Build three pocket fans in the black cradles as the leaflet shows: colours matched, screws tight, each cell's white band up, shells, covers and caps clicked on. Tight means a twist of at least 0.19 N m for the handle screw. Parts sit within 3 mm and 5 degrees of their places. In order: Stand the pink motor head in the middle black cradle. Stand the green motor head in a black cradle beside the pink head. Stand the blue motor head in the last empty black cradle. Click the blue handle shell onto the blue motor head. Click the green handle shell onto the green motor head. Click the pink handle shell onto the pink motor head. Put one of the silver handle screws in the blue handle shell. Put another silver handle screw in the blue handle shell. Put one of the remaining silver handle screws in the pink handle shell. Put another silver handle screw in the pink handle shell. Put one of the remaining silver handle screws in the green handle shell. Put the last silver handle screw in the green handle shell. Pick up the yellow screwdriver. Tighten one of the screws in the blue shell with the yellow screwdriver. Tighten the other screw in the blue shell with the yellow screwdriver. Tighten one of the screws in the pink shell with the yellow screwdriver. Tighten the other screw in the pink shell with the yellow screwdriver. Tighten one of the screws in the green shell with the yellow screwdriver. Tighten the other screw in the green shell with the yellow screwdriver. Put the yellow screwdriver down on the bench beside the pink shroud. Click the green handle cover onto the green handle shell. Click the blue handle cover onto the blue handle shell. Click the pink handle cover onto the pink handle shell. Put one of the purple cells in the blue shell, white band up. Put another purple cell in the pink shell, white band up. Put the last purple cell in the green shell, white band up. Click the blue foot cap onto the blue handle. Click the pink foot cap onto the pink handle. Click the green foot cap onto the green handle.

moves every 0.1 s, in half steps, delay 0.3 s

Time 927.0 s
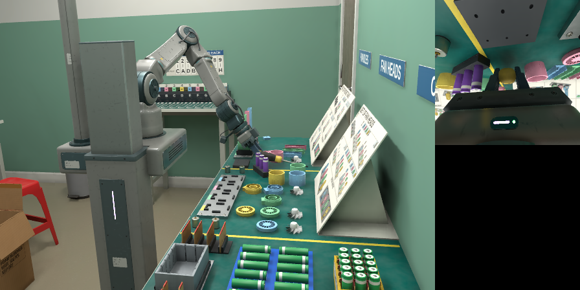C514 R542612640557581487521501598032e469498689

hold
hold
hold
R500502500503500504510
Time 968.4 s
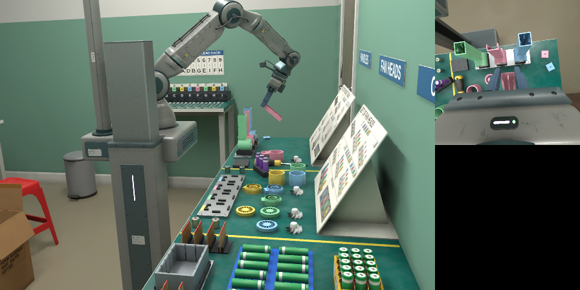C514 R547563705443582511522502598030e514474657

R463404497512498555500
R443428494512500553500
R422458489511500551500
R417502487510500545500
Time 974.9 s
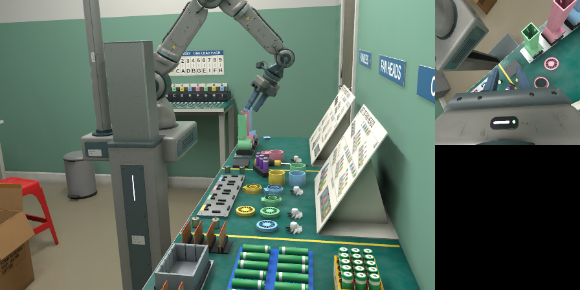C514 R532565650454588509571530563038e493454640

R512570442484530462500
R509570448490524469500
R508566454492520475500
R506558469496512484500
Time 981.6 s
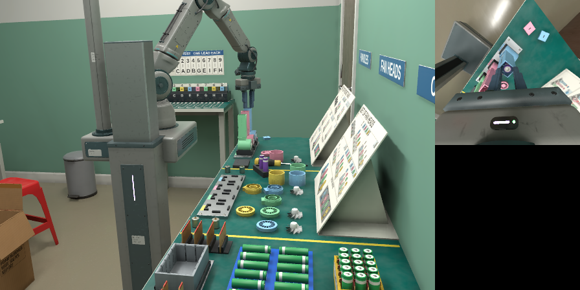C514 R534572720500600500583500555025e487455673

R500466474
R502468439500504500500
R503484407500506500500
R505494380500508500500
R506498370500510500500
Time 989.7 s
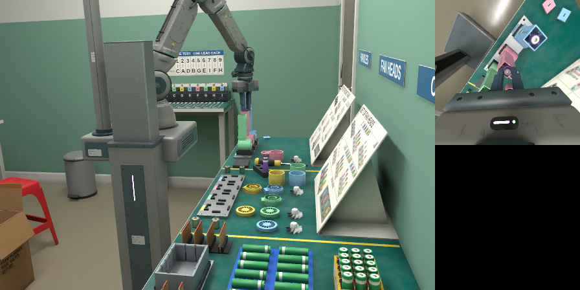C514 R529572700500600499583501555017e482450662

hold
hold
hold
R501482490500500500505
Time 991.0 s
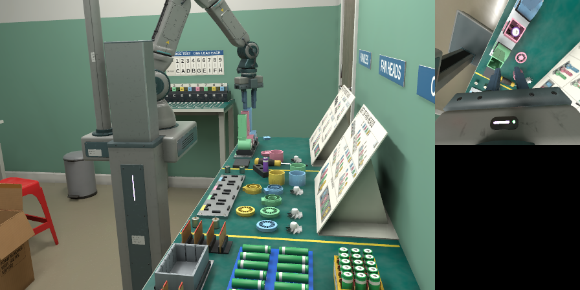C514 R533567674500600499592500540030e475445651

R514512385500536500500
R514522387500534500500
R515536389500534500500
R513550395500532500500
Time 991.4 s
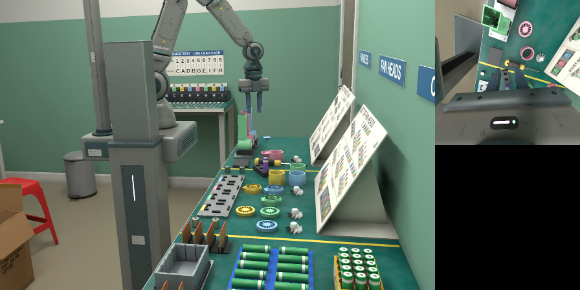C514 R535567650500600500599500515030e476445644

R513562403500530500500
R511568410498526500500e560538451
R509566422498520500500e556540452
R507562436500516500500
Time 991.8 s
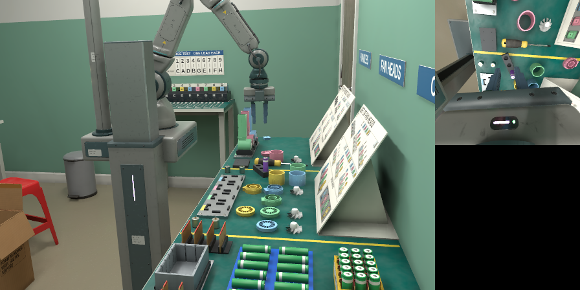C514 R538576627499600500600501492030e486450636

R506556459
R503550477
R501530492
hold
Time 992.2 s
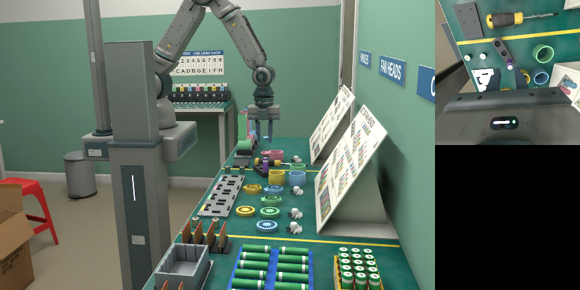C514 R540589612499600500597501478030e496458627

hold
R500498500
R500502500
R500514500500502500500
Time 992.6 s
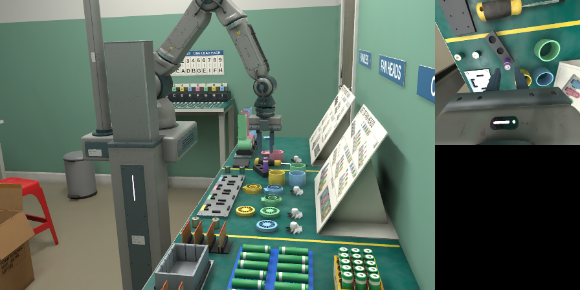C514 R540595610499600500597501478030e499460625

R500528500
R502532500
R500526500
R498514500
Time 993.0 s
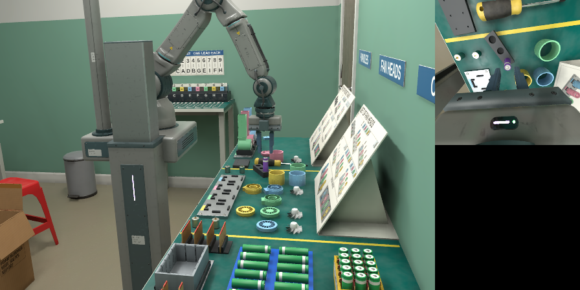C514 R540596610499600500597501477030e501462625

hold
hold
R500500500
R500500500500500500470
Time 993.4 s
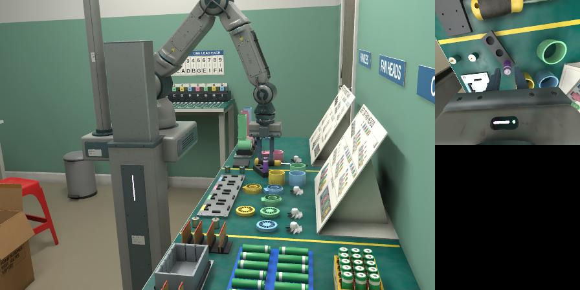C514 R540601610499600500597501477030e503464624

hold
hold
hold
R500496500
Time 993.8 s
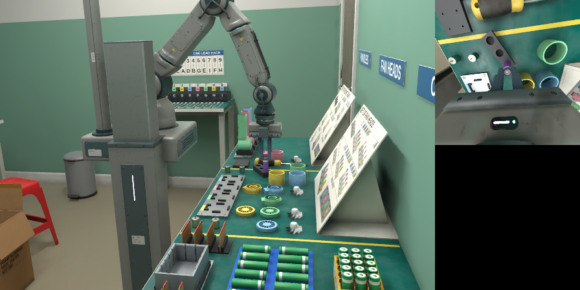C514 R540601610499600500597501477017e503464624

R500476500
R499452504
R497426519
R493406533
R489390548
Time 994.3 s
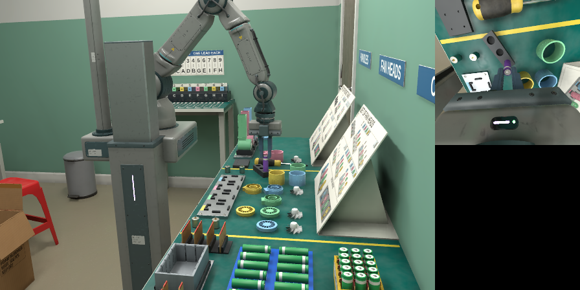C514 R540596610499600500597501477017e500461625

R486384557500498500500
R487384562
R486390571500498502500
R482404585500498502500
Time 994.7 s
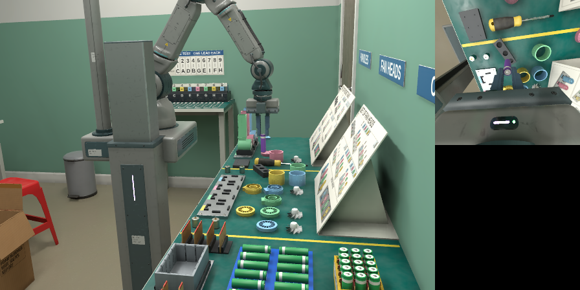C514 R538575619500600500597500477017e483449634

R478422602
R474452617500498500500
R473478625
R472494627500498502500
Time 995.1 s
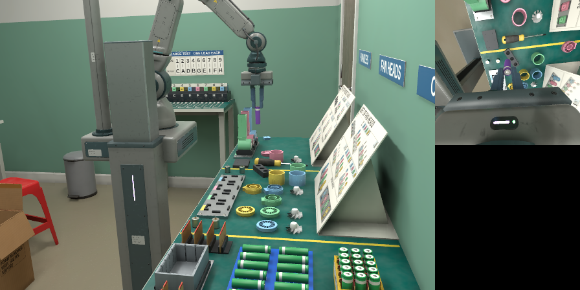C514 R535554636500600499598500478017e466441642

R473500623
R475502611502498500500
R479504596
R486512571
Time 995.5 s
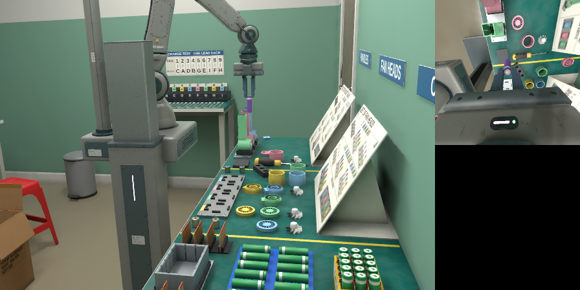C514 R529551662499600499598500479017e460440647

R491520548
R495516523
hold
hold
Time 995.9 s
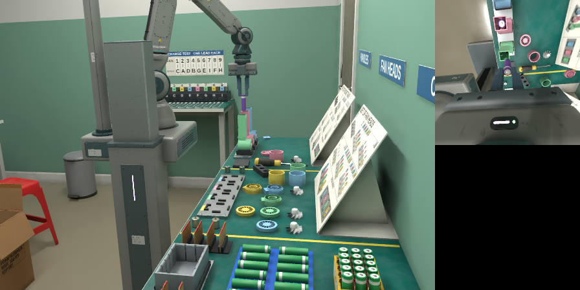C514 R525554678500600499598500480017e462441651

hold
R500518502500500502500
R500538502
R500550500
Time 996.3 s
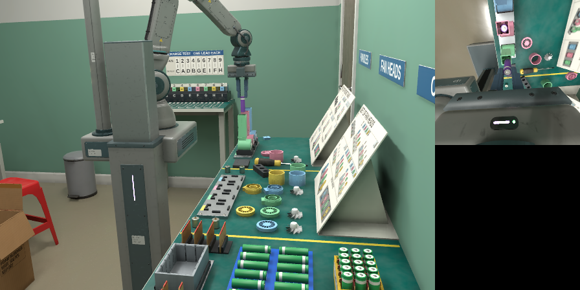C514 R525555679500600500598500480017e462441651

R502550500
R500548498
R500544500
R500534500
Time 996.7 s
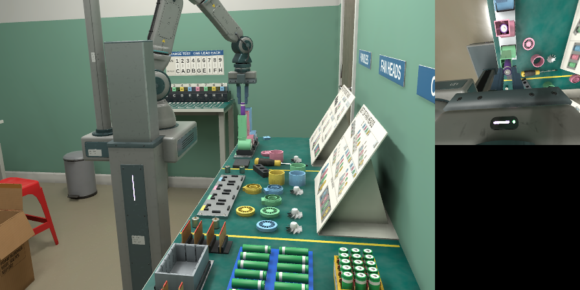C514 R525564679499600500598501480017e469443653

R500526500
R498514500
hold
hold
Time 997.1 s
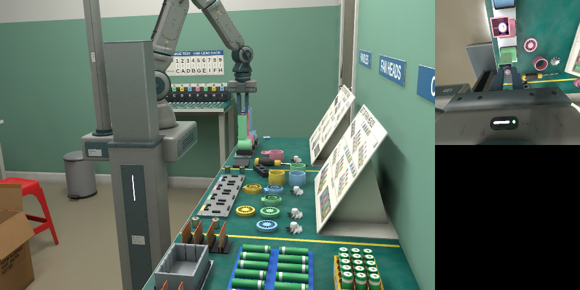C514 R525571679499600500598501480017e475445655

hold
R500500500500498502510
R500500500500498500508
R500500500500500500500
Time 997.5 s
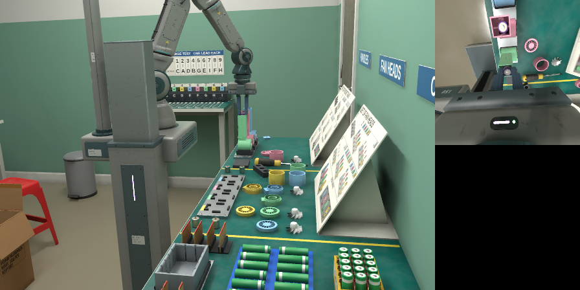C514 R525572679499600500598501480017e475445655

R500500500
hold
hold
hold
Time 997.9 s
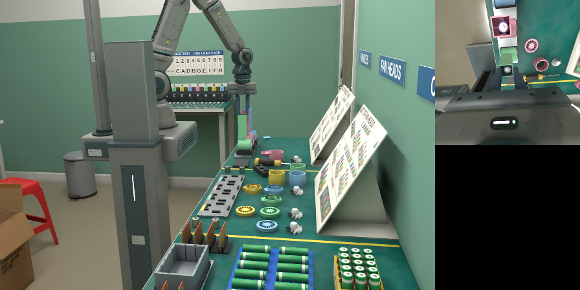C514 R525572679499600500598501481025e475445655

R503482506500502500521
R508468517500504500500
R521470546500510500500
R532484570500518500500
R541494589500528500500
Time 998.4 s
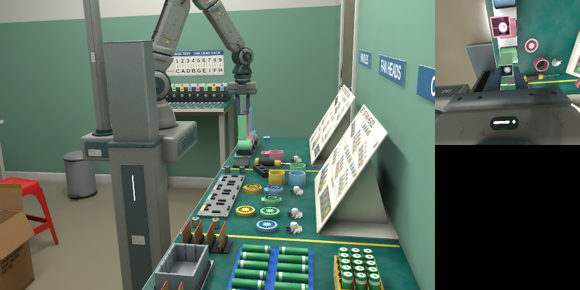C514 R526570680499600500598501480046e474445655

R544498597500534500500e544526542
R544500597500538500500
R544502595500542500500
R544502595500544498500
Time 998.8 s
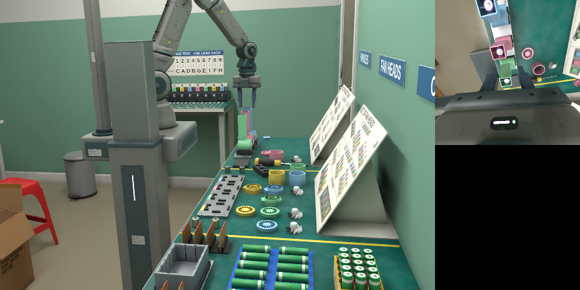C514 R532567695499600500594501465046e480448662

R541506593500544498500
R541520589500544500500
R540534583500546500500
R535550578500546498500
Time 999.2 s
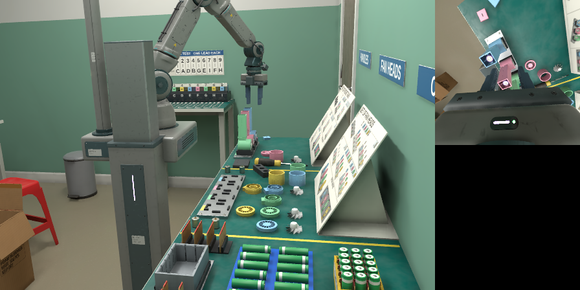C514 R542567715499600499579500438046e487456674

R530564570502544498500
R529576563502542498500
R526582557500540500500
R523586551500536498500
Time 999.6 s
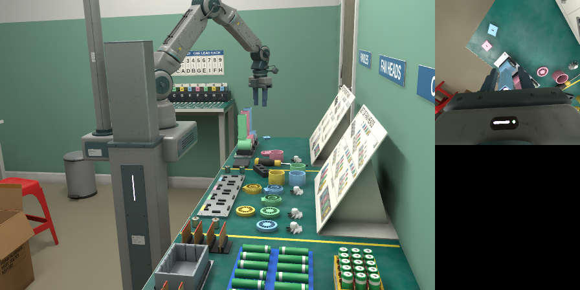C514 R549575732499600499555499416046e495468688

R523586547502532498500
R520578542502526498500
R517570534500520500500
R509560523500512500500
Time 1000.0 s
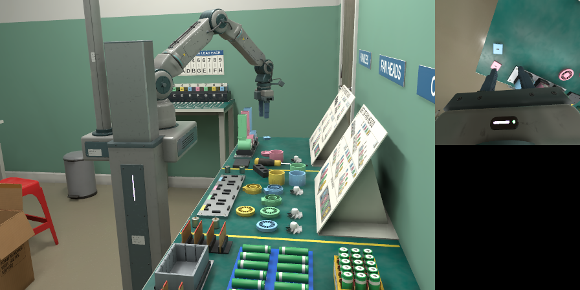C514 R554592744499600498529499404046e500484700

R506550511
R505528503
R502510502
R500500500
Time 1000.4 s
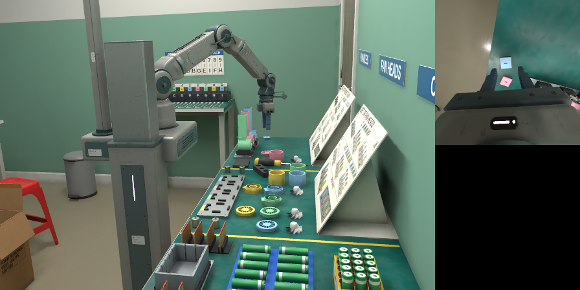C514 R557606750499600498517499401046e503496706

hold
R500502500
R498514500
R498528500
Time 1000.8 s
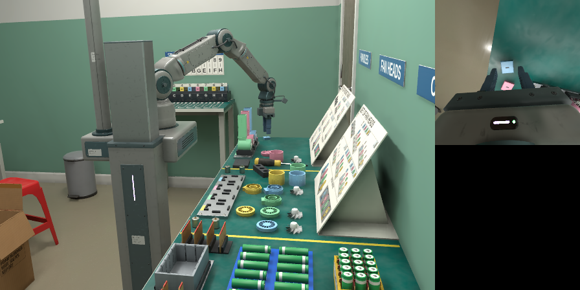C514 R558609750499600499517499401046e504497706

R498532500
R500526500
hold
R500504500
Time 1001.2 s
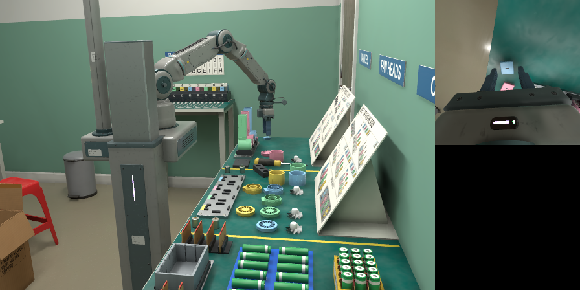C514 R557613750499600499517499401046e505500707

hold
hold
R500500500500500498460
R500500500500500498460
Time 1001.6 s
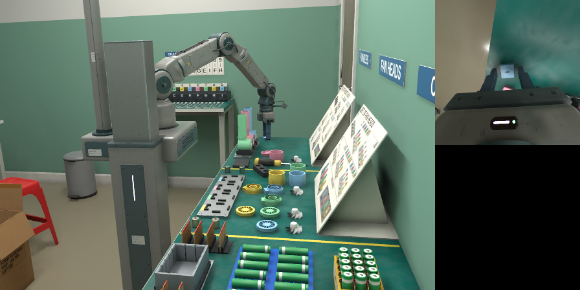C514 R558615750499600499517499401046e505501707

R498500500500500500470
hold
R500496500
R500478498
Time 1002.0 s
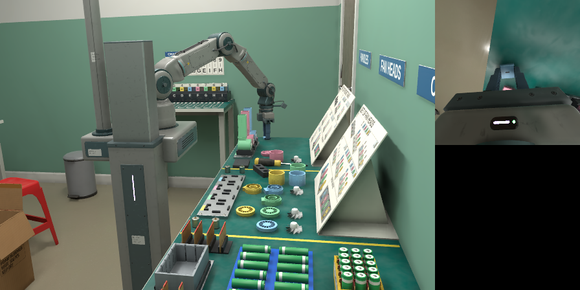C514 R557615750500600499517499401030e505501707

R497456496
R493428491500504500500
R490408487500510500500
R485392482500514500500
R483384478500518500500
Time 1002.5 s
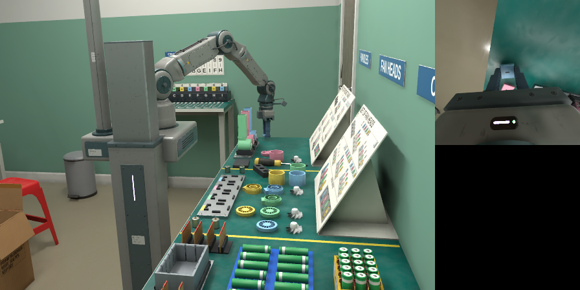C514 R557609750500600499517499401030e503494706

R478382475500520502500
R476382473498522502500
R471388464498522500500
R461400453498522500500e450424448
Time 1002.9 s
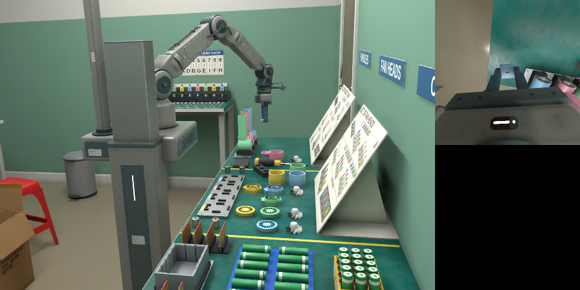C514 R554586746500600500506500400030e495477700

R446434435500520500500e449428443
R436470422500518502500
R436494422500514502500
R444504433498510500500
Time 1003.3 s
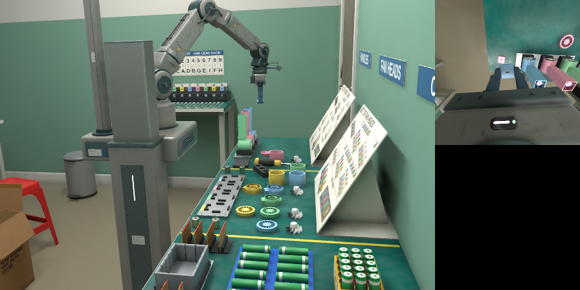C514 R547565738500600499490499401030e484462689

R463520455498506500500
R480532475
R493526491
hold
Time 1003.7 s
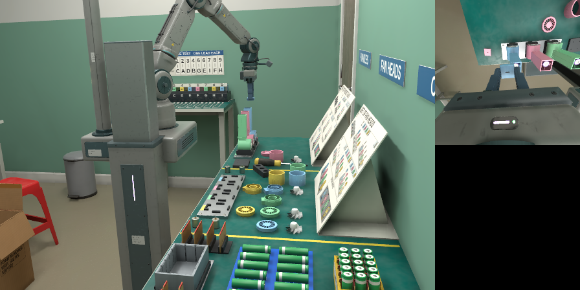C514 R535563722500600499481499402030e476453682

R500500500
hold
hold
hold
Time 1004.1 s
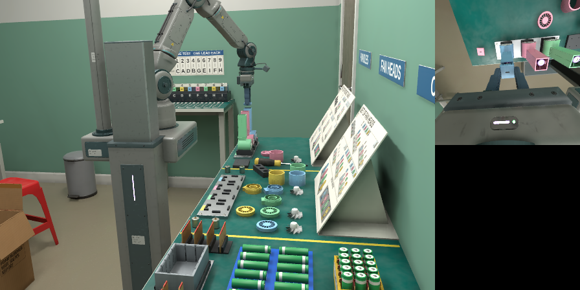C514 R533567720500600499480499402030e477454682

R500512500
R500524500502500500500
R500528500
R500522498
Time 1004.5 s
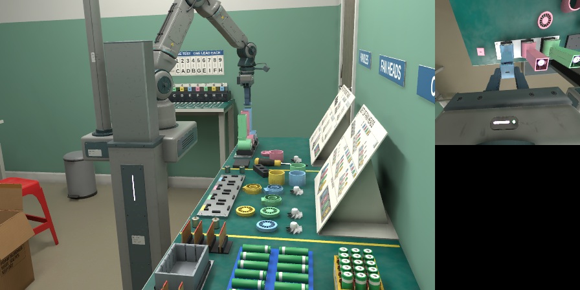C514 R533568720500600499480499402030e477454682

R500518500
R500520500
hold
hold
